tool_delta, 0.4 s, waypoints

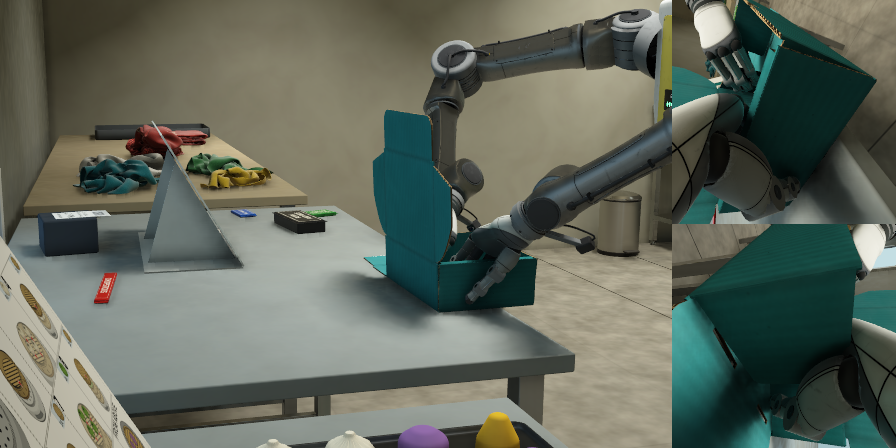R 140 382 1654, -69 69 -20, 20 -9 -98, 0, tips 19 50 130, 24 64 134, 6 62 133, -11 63 131. L 216 376 1427, -54 83 -15, 27 0 -96, 4, tips 18 -43 132, 25 -63 134, 7 -64 135, -12 -64 130. Base. Camera 1182, 0 18 98, 100 0 0

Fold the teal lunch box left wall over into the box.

R508498508500499499500t501516492i499488496m501498499r500500500 L505500508500473500496t500479491i498511496m499505497r500502500 B500500500
